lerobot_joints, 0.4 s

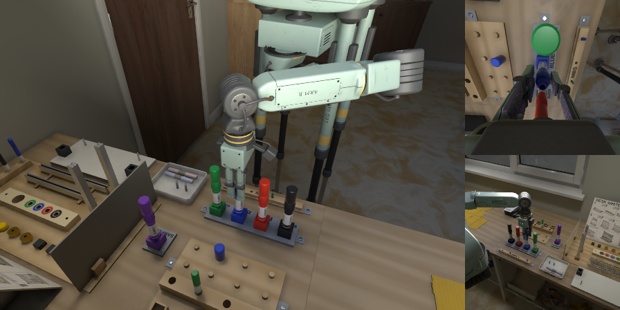R joints -77 111 80 120 67 88 -149, 616 86 869, 0 0 -100, -97 -24 0, 30. Torso joints 562. Base. Camera 1020 357 1355, -64 -46 -62, -57 82 -2
{"j1.pos": -76.6, "j2.pos": 110.9, "j3.pos": 80.0, "j4.pos": 120.2, "j5.pos": 67.3, "j6.pos": 87.7, "j7.pos": -149.0, "grip.pos": 25, "t1.pos": 562.4, "forward.pos": 0.0, "left.pos": 0.0, "turn_left.pos": 0.0}

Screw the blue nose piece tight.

{"j1.pos": -76.6, "j2.pos": 111.6, "j3.pos": 80.4, "j4.pos": 120.0, "j5.pos": 66.6, "j6.pos": 87.1, "j7.pos": -153.1, "grip.pos": 0, "t1.pos": 562.3, "forward.pos": 0.0, "left.pos": 0.0, "turn_left.pos": 0.0}
